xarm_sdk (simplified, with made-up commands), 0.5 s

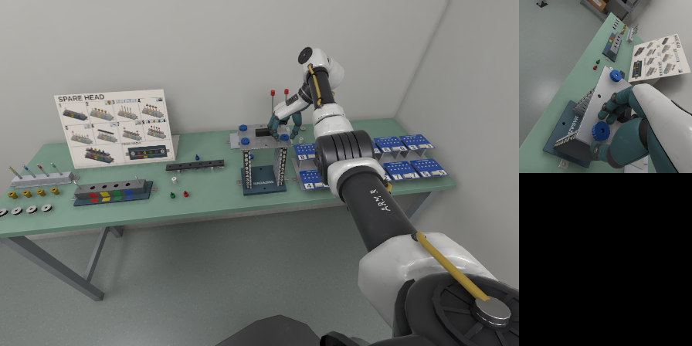R 585 -412 245, 0 0 -100, 41 91 0, 33, tips 15 23 124, 23 70 126, 6 71 125, -10 40 66, -21 39 59. Base. Head -28 45. Camera 68 -43 713, 62 -33 -71, -47 -88 0
arm.set_servo_cartesian([585.2, -411.8, 244.9, 179.8, -0.2, 155.6])
arm.set_gripper_position(291)
arm.move_thumb(15.3, 22.9, 124.4)
arm.move_index(23.3, 70.4, 125.6)
arm.move_middle(6.0, 71.0, 124.9)
arm.move_ring(-9.8, 39.9, 66.2)
arm.move_little(-21.2, 39.0, 59.5)
base.move(0.0, 0.0, 0.0)
head.move(-27.9, 45.1)

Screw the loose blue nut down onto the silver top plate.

arm.set_servo_cartesian([585.0, -412.2, 244.6, 179.8, -0.3, 155.0])
arm.set_gripper_position(190)
arm.move_thumb(15.4, 29.1, 124.4)
arm.move_index(23.3, 62.4, 125.7)
arm.move_middle(6.0, 67.0, 124.9)
arm.move_ring(-9.8, 39.7, 65.5)
arm.move_little(-21.0, 38.9, 59.5)
base.move(-0.1, 0.0, 0.0)
